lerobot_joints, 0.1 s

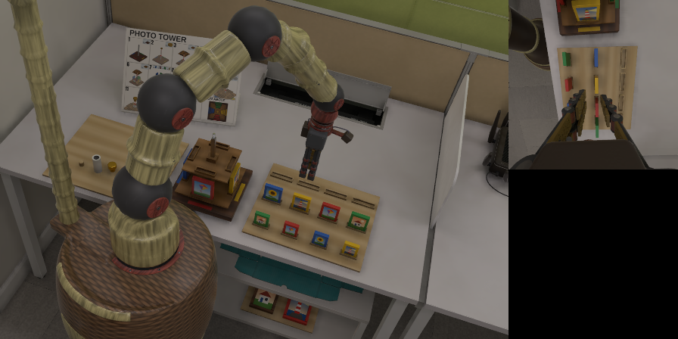R joints 16 17 41 83 1 40 -123, 576 -154 214, -2 1 -100, 96 28 -1, 30. Torso joints 311. Base. Camera -556 -586 1454, 60 33 -73, 56 -82 9
{"j1.pos": 16.1, "j2.pos": 16.9, "j3.pos": 40.8, "j4.pos": 83.4, "j5.pos": 0.6, "j6.pos": 39.7, "j7.pos": -122.6, "grip.pos": 23, "t1.pos": 310.6, "forward.pos": 0.0, "left.pos": 0.0, "turn_left.pos": 0.0}

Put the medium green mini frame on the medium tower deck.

{"j1.pos": 21.2, "j2.pos": 23.9, "j3.pos": 39.3, "j4.pos": 77.0, "j5.pos": -0.3, "j6.pos": 40.3, "j7.pos": -126.6, "grip.pos": 23, "t1.pos": 310.6, "forward.pos": 0.0, "left.pos": 0.0, "turn_left.pos": 0.0}
